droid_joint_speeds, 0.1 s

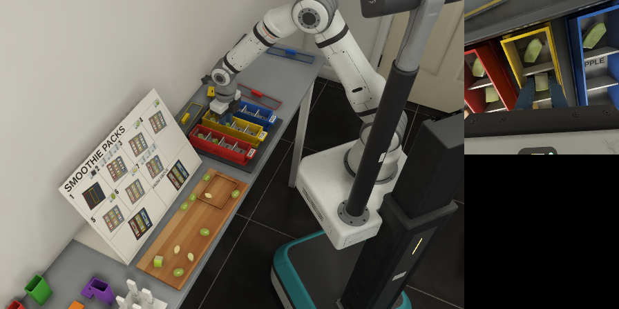R joints -43 33 111 0 36 13, 420 341 891, -1 0 -100, 51 -86 0, 23. Torso joints 505. Base. Camera -616 748 2003, 61 -25 -75, -38 -92 0

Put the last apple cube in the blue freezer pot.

[0.00, -0.14, -0.04, 0.00, 0.18, 0.00, 0.79, -0.001, 0.000, 0.000, 0.00]
